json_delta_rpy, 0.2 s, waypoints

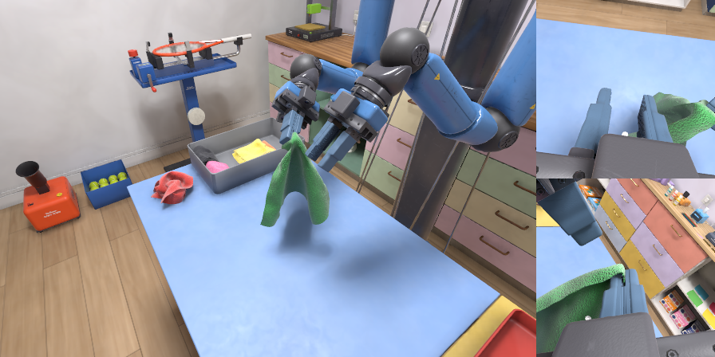R 533 -12 304, 71 63 -31, 65 -42 64, 2. L 531 81 305, 69 -8 -72, -10 -99 1, 30. Base. Camera 850 402 607, -42 -66 -62, -83 56 -3

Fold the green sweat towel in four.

{"right": {"position": {"x": 0.0, "y": 0.1, "z": 0.1}, "rotation": {"roll": 0.0, "pitch": -0.1, "yaw": 0.0}, "grip": 0.00}, "left": {"position": {"x": -0.1, "y": 0.0, "z": 0.1}}}
